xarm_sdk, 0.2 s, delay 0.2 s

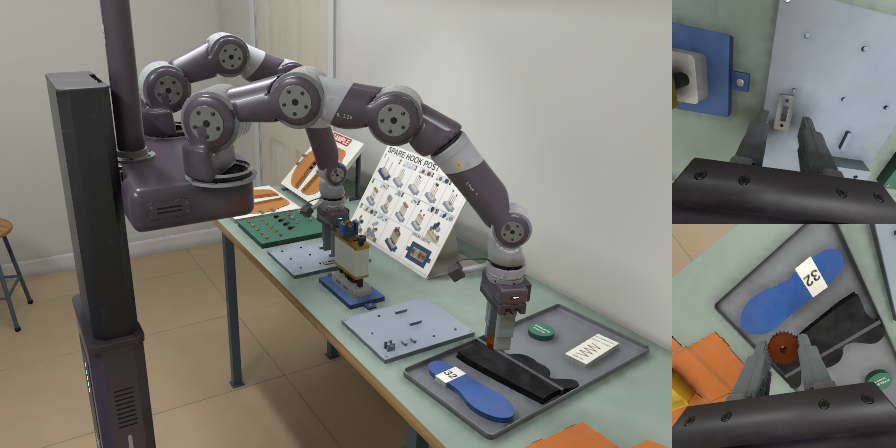R 466 -515 133, 0 1 -100, 34 94 1, 34. L 474 150 53, 0 0 -100, -1 100 0, 36. Base. Camera -273 -1250 742, 44 82 -36, 88 -47 1
right.set_servo_cartesian([466.0, -514.9, 133.0, 179.7, -0.2, 160.0])
right.set_gripper_position(308)
left.set_servo_cartesian([473.6, 150.0, 53.2, 179.7, 0.1, -179.6])
left.set_gripper_position(328)
base.move(0.0, 0.0, 0.0)

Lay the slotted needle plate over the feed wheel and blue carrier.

right.set_servo_cartesian([466.3, -514.7, 133.2, 179.7, -0.2, 160.0])
right.set_gripper_position(1)
left.set_servo_cartesian([472.2, 150.3, 24.4, 179.7, 0.1, -180.1])
base.move(-0.1, 0.1, 0.0)
